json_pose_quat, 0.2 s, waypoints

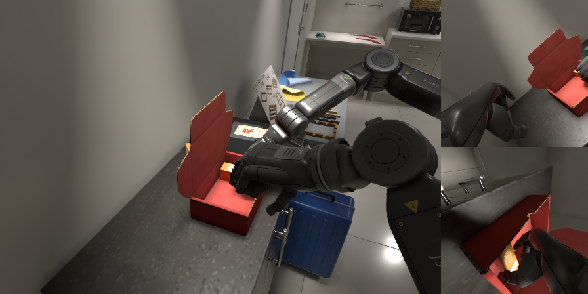R 631 -79 51, 66 -26 -70, 3 94 -33, 32, tips 15 14 125, 15 78 125, 6 44 74, -10 40 65, -22 39 60. L 522 246 271, 34 -7 -94, -92 19 -35, 41, tips 15 -8 125, 15 -85 126, 6 -44 74, -10 -40 66, -22 -39 60. Base. Camera 451 596 587, 29 -79 -54, -93 -36 2
{"right": {"position": [0.631, -0.079, 0.051], "rotation": [0.350, -0.045, 0.922, -0.160], "gripper": 0.032, "thumb": [0.015, 0.014, 0.125], "index": [0.015, 0.078, 0.125], "middle": [0.006, 0.044, 0.074], "ring": [-0.010, 0.040, 0.065], "little": [-0.022, 0.039, 0.060]}, "left": {"position": [0.522, 0.246, 0.271], "rotation": [0.112, -0.622, 0.763, -0.136], "gripper": 0.041, "thumb": [0.015, -0.008, 0.125], "index": [0.015, -0.085, 0.126], "middle": [0.006, -0.044, 0.074], "ring": [-0.010, -0.040, 0.066], "little": [-0.022, -0.039, 0.060]}, "base": [0.000, 0.000, 0.000]}

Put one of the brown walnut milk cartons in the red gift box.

{"right": {"position": [0.629, -0.079, 0.075], "rotation": [0.350, -0.044, 0.922, -0.160], "gripper": 0.030, "thumb": [0.015, 0.015, 0.124], "ring": [-0.010, 0.040, 0.066], "little": [-0.021, 0.039, 0.060]}, "left": {"rotation": [0.112, -0.621, 0.763, -0.136], "index": [0.015, -0.086, 0.126], "ring": [-0.011, -0.040, 0.066], "little": [-0.021, -0.039, 0.059]}}
